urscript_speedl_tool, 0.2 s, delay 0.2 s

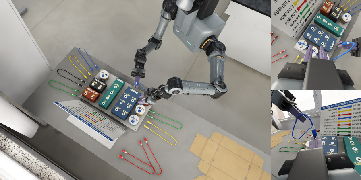R 61 1326 657, -16 0 -99, -99 0 16, 4. L 90 1265 521, -57 81 9, 16 1 99, 24. Base. Camera 2249, 4 91 42, 100 -4 0

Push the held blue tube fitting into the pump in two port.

speedl(in_tool([0.000, 0.000, 0.000, 0.00, 0.00, 0.00]), a=5) # right
rq_move(254) # right
speedl(in_tool([0.017, 0.225, -0.026, 0.00, 0.00, 0.00]), a=5) # left
rq_move(190) # left
set_base([0.000, 0.000, 0.00])
